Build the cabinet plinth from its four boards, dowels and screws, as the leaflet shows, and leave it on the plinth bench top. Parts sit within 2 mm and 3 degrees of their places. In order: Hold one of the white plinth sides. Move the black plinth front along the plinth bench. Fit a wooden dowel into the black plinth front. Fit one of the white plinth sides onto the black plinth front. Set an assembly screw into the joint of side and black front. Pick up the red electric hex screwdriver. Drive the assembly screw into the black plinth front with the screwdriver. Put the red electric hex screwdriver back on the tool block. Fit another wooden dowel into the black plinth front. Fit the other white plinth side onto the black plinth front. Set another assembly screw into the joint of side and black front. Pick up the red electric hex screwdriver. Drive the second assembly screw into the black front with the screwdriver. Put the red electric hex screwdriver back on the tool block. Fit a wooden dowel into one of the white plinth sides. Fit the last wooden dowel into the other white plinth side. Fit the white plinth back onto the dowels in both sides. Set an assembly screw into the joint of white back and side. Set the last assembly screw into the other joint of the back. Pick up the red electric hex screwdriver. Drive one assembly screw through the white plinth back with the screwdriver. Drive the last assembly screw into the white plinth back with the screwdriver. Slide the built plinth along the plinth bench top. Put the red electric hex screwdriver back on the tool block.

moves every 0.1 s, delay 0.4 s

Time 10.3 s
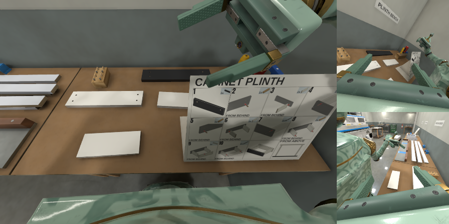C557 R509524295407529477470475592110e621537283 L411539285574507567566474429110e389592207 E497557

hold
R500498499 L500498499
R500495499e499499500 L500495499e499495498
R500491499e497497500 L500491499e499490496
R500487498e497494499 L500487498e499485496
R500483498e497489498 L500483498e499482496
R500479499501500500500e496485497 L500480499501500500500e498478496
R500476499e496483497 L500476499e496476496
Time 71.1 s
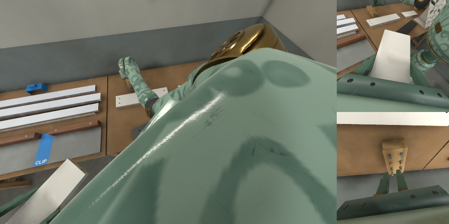C563 R437645393475583550411501454020e490598304 L410605230539565565586500449090e417559129 E442563

R501506500
R501504500
hold
hold
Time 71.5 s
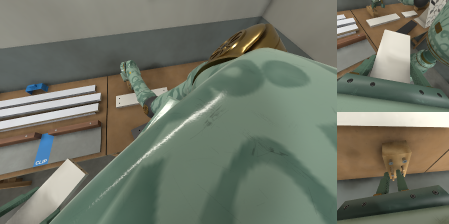C563 R436651394474582550411501454020e488597305 L410606230539565565586500449090e417559129 E442563

hold
R500499500500500500480
hold
hold
hold
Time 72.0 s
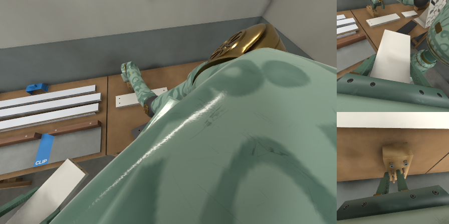C563 R436652394474582550411501454020e488597305 L410606230539565565586500449090e417559129 E442563

R501497500
R501491500
R500486499
R500485499
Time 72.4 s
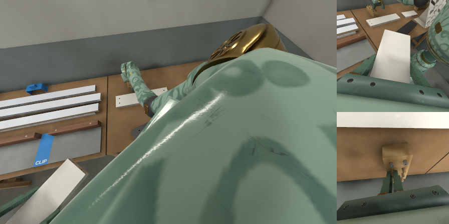C563 R436652394475582550411501454006e488597305 L410606230539565565586500449090e417559129 E442563

R500486500
R500485500
R501488500
hold
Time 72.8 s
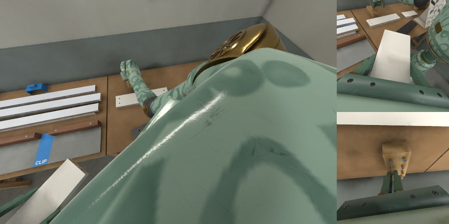C563 R436648394474582550411501454006e487597304 L410606230539565565586500449090e417559129 E442563

R500499500
hold
hold
R506485494500496500500
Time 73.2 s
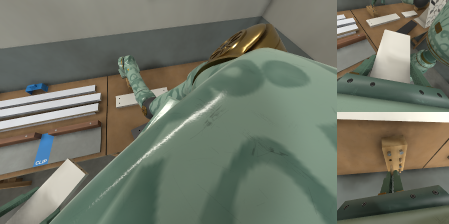C563 R436642394475582551411501454006e487597303 L410606230539565565586500449090e417559129 E442563

R512471488500493500500e509509488
R516461483500490500500e512510488
R518456481500488500500e512509491
R518454480500488500500e511508496
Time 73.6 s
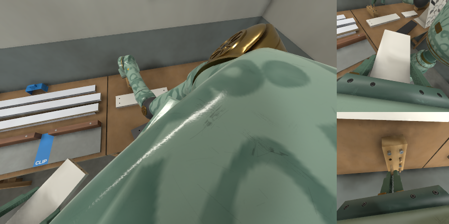C563 R437642393474583550412501453006e487597303 L410606230539565565586500449090e417559129 E442563

R518454479500487500500e512507502
R517454478499487500500e514506509
R517453476499487500500e516505516
R515454474500487500500e519504522
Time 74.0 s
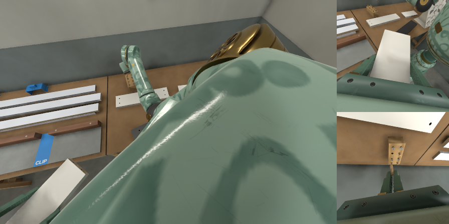C563 R444622385466582546421502438006e492601298 L410606230539565565586500449090e417559129 E442563

R512456471500487500500e524503531
R507460465499487500500e530501538
R501465459499487500500e537496547
R493474454499487500500e535491545
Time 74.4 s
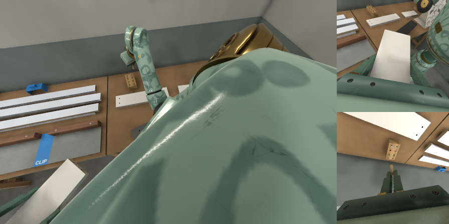C563 R451604376459582539433502426006e497603301 L410606230539565565586500449090e417559129 E442563

R486484450499488500500e525488537
R479494450499490500500e508490522
R473503453499492499500e493494507
R466510461e480502487
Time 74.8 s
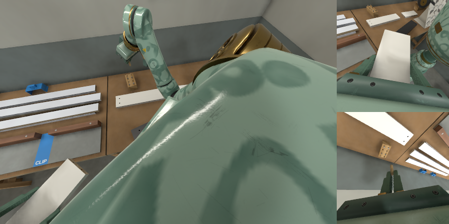C563 R452588360453582532447503415006e509603316 L410605230539565565586500449090e417559129 E442563

R461515471e471509466
R457521484e468512449
R456527497e468510442
R457530506e472504449
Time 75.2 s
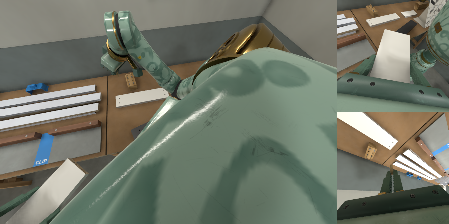C563 R442587339450583525458503409006e514599327 L410606230539565565586500449090e417559129 E442563

R459530511e476498464
R463527512e480494477
R470522510e485494487
R484513506
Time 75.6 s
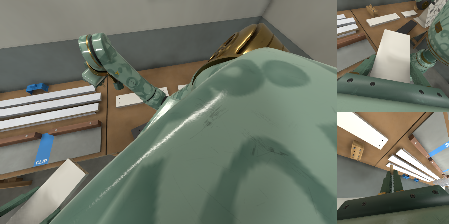C563 R424597335450583524459502409006e501603309 L410606230539565565586500449090e417559129 E442563

R495504502
hold
hold
hold
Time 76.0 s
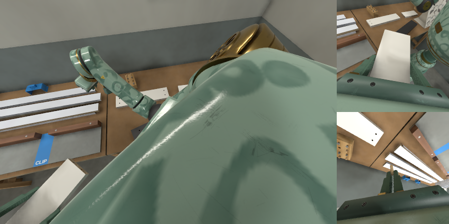C563 R409608339450583524459502409006e491601297 L410606230539565565586500449090e418559129 E442563

B497497500
B492492500
B486486500
B481481500
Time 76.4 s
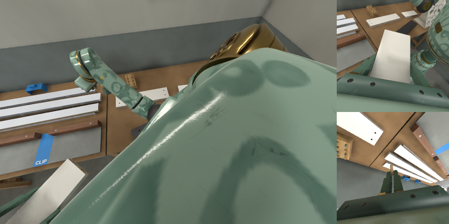C563 R409608339449583525459502409006e491601297 L410606230539565565586500449090e417559129 E442563

B476477500
B472473500
B468469500
B466466500
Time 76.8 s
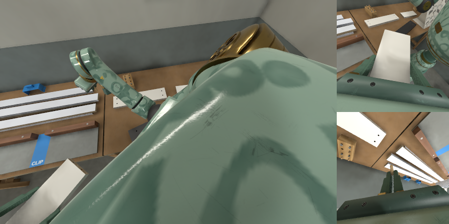C563 R409608339450583525459502409006e491601297 L410606230539565565586500449090e418559129 E442563

B464464500
B463463500
B463463501
B464464501
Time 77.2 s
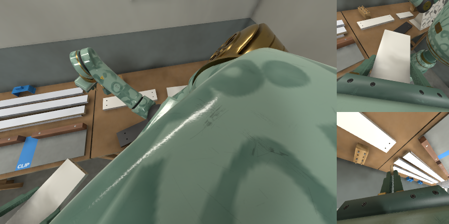C563 R409608339450583525459502409006e491601297 L410606230539565565586500449090e418559129 E442563

B465466500
B468468500
B471471500
B475475500
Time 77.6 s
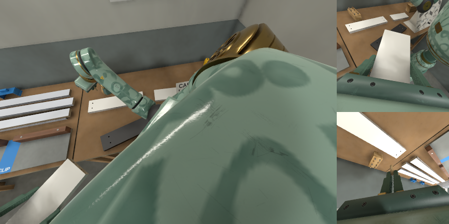C563 R409608339449583525459502409006e488601297 L410606230539565565586500449090e415559128 E442563

B480481500
B485486500
B491491500
hold
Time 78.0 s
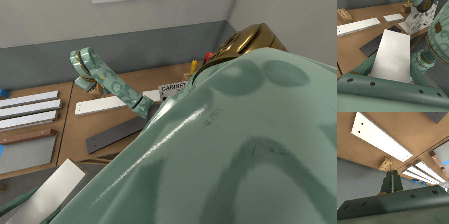C563 R409608339449583525459502409006e489601297 L410606229539565565586500449090e415559128 E442563

hold
hold
hold
hold
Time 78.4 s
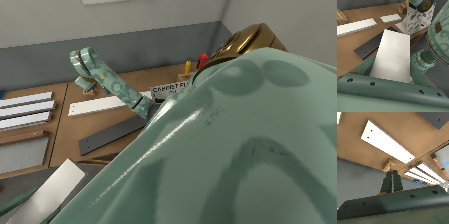C563 R408608339449583525459502409006e490601297 L410605230539565565586500449090e417559129 E442563

hold
hold
hold
E507499
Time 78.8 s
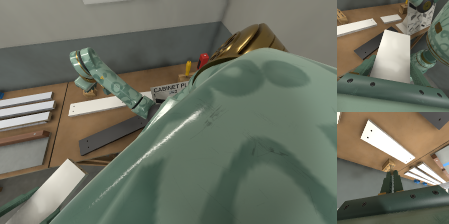C563 R409608339449583525459502409006e491601297 L410606230539565565586500449090e417559129 E442563

E528496
E558491
E591486
E619482
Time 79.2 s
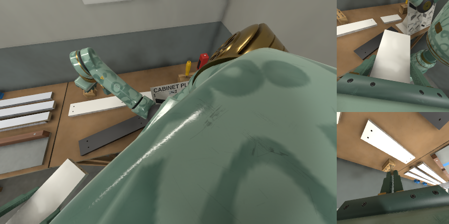C563 R409608340450583525458502409006e491601297 L410606230539565565586500448090e417559129 E442563

E638479
E645477
E640478
E624481
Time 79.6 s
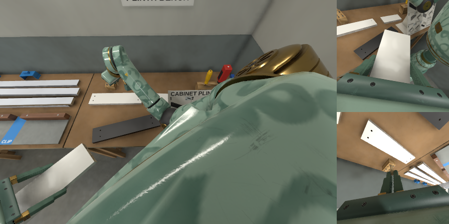C561 R440609359458583537436502423006e508601297 L412606253555565552569500428090e392560154 E458561

E597485
E563490
hold
hold
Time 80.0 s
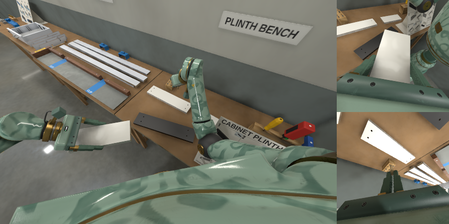C555 R532611368491583555402502480006e546603276 L443608303575565506508500400090e366561238 E496555

hold
hold
hold
hold
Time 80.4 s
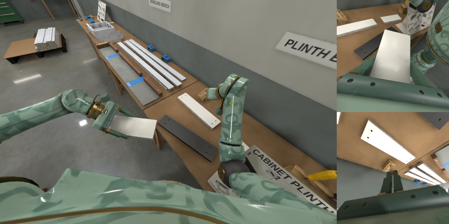C553 R560611357503583556400502502006e554604265 L460609313575565490487500401090e370562266 E509553

R495491496
R488483491
R480487485
R474497481e492506488
R477508484e492508484
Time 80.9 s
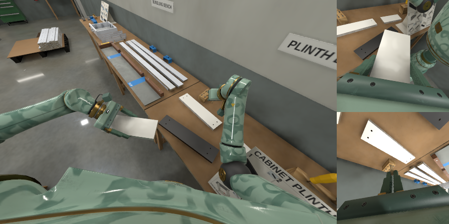C553 R560610356503583556400502502006e554604265 L460609313575565490486500401090e370562266 E509553

R485515489e496508485
R493512494e500505491
hold
hold
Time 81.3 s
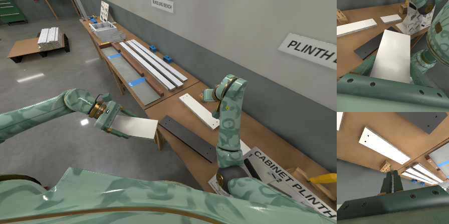C553 R551607350503582557400502502006e552605263 L460609313575565490486500401090e371562267 E509553

hold
Re506500501
Re516501502
Re522500503
hold
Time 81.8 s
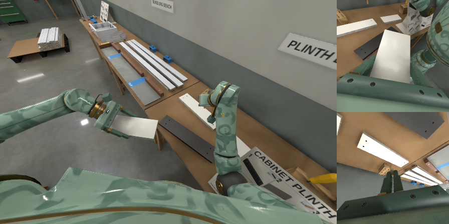C553 R548611348503583556400502502006e551607258 L460609313575565490486500401090e370562267 E509553

hold
hold
B501501500
B506506500
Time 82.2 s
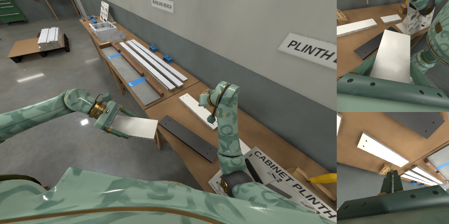C553 R548611348503583556400502502006e557607259 L460609313575565490486500401090e370562267 E509553

B512513500
B519519499
B523524499
B525527500
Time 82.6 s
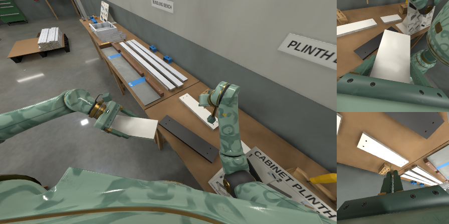C553 R548611348503583556400502502006e558607259 L460609313575565490486500401090e370562267 E509553

B526527500
B524525499
B520521499
B515515500
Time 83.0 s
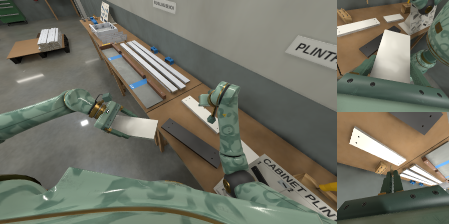C553 R548611348503583556400502502006e556607261 L460609313575565490486500401090e369562268 E509553

B509509500
hold
hold
hold
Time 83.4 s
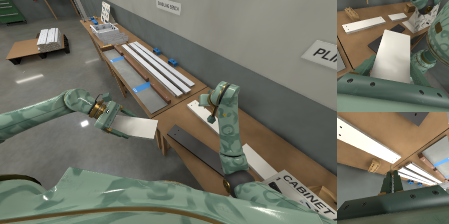C553 R548611348503583556400502502006e558607259 L460609313575565490486500401090e371562266 E509553

hold
hold
hold
hold
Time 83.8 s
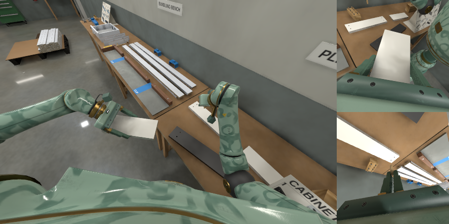C553 R548611348503583556400502502006e558607259 L460609313575565490486500401090e370562267 E509553

R489499491
R477500483
R472500479
R473499481e492504490
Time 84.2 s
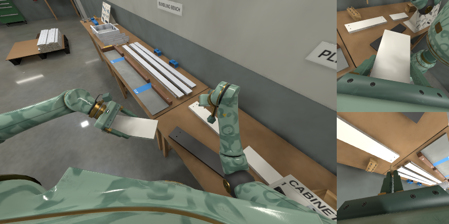C553 R548611348503583556400502502006e558607259 L460609313575565490486500401090e371562266 E509553

R484499489
R496500496
R500500499
hold
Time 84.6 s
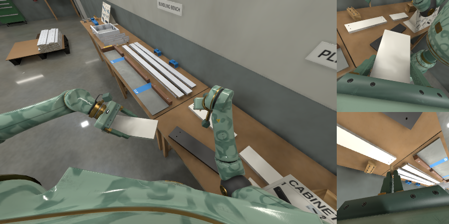C553 R539611341503582557400502502006e553609254 L460609313575565490486500401090e371562267 E509553

R499502500500499500500
R495511499500495500500
R491522498500490500500
R487531496500486500500e500507481
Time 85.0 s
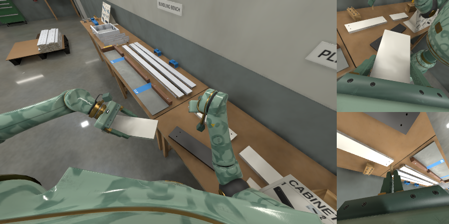C553 R536611339503583556400502502006e553609254 L460609313575565490486500401090e370562266 E509553

R484535495500483500500e508507482
R483537495500482500500e509506483
R484538495500483501500e504505484
R483541495500487501500e499504485
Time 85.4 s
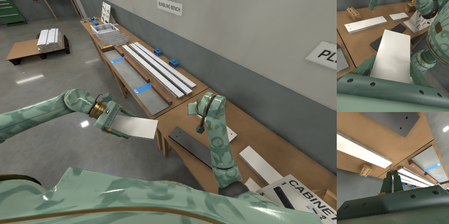C553 R534616339498583556400502494006e552611251 L460609313575565490486500401090e370562267 E509553

R483543495500492500500e499503487
R484540495e500502490
R488533496e502501494
R493519498e502501497
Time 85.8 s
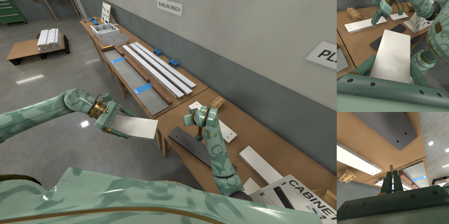C553 R526635337483583553406501467006e554613242 L460609313575565490486500401090e370562267 E509553

R498506499
hold
hold
R500499500
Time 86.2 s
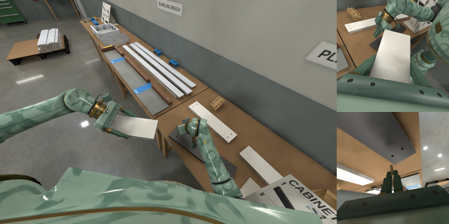C553 R520651335480583552407502462006e554614239 L460609313575565490486500401090e370562267 E509553

hold
hold
R500499501
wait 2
R500500499
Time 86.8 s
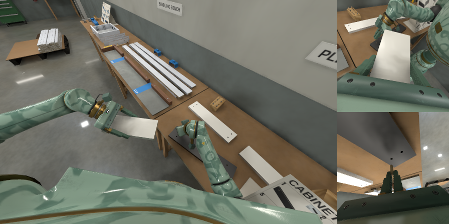C553 R519651335480583552407501462006e554614239 L460609313575565490486500401090e370562267 E509553

hold
R500502500
R499506500
R498508501
R498509501
